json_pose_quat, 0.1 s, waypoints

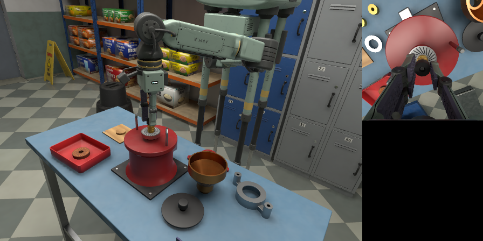R 759 97 200, 0 0 -100, 47 88 0, 24. Camera 1177 531 512, -70 -54 -47, -63 78 5
{"arm": {"position": [0.759, 0.097, 0.200], "rotation": [0.002, -0.241, -0.971, -0.002], "gripper": 0.024}}

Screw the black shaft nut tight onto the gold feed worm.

{"arm": {"position": [0.760, 0.096, 0.200], "rotation": [0.001, -0.491, -0.871, -0.002], "gripper": 0.000}}
